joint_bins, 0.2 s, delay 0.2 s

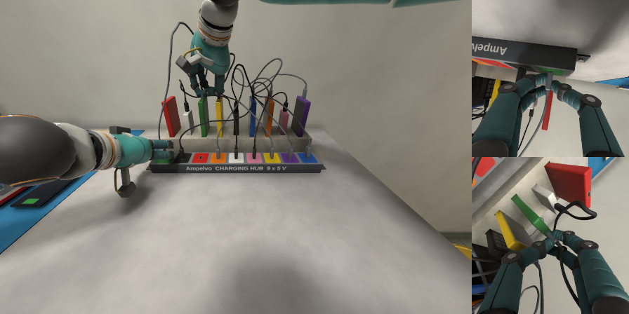R joints 86 21 -62 68 51 -63 10, 648 81 173, 58 28 -77, 36 75 55, 0, tips 0 -2 141, 12 10 148, -12 -3 142. L joints 37 53 -52 114 -1 -55 -12, 542 186 53, 85 -14 -50, 10 99 -12, 1, tips 0 7 144, 12 -11 146, -12 -11 146. Torso joints 482. Base. Head 0 33. Camera 196 0 258, 84 0 -54, 0 -100 0

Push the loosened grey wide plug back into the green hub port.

132 126 128 126 128 120 131 0 128 128 128 128 128 128 128 128 128 128 128 128 129 128 127 128 0 128 128 128 128 128 128 128 128 128 128 128 128 128 128 128
